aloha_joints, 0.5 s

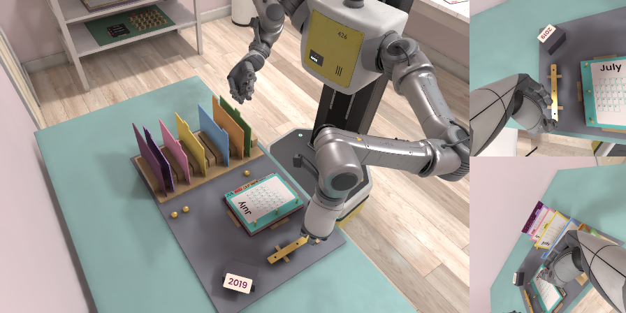R joints 137 44 -112 124 -124 48 43, 565 51 221, 53 81 -25, 58 -56 -59, 0, tips 17 38 134, 17 62 135, 7 48 79, -11 44 71. L joints 65 69 -46 92 86 -103 61, 634 402 94, -51 -23 -83, -75 -36 56, 32, tips 15 -27 134, 25 -75 135, 7 -75 135, -11 -44 71. Torso joints 521. Base. Camera 1092 633 853, -43 -51 -75, -77 64 1
[1.136, 1.197, -0.796, 1.608, 1.501, -1.805, 1.062, 0.31, 0.015, -0.027, 0.134, 0.025, -0.075, 0.135, 0.007, -0.075, 0.135, -0.011, -0.044, 0.071, 2.394, 0.770, -1.950, 2.156, -2.172, 0.837, 0.745, 0.00, 0.017, 0.038, 0.134, 0.017, 0.062, 0.135, 0.007, 0.048, 0.079, -0.011, 0.044, 0.071, 0.521, 0.000, 0.000, 0.000]

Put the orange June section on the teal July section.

[1.135, 1.196, -0.797, 1.608, 1.500, -1.804, 1.061, 0.31, 0.014, -0.026, 0.134, 0.025, -0.075, 0.135, 0.007, -0.075, 0.135, -0.011, -0.044, 0.071, 2.347, 1.121, -2.127, 2.290, -2.517, 0.594, 0.260, 0.01, 0.017, 0.038, 0.134, 0.017, 0.062, 0.135, 0.007, 0.047, 0.080, -0.011, 0.044, 0.072, 0.522, 0.000, 0.000, 0.000]
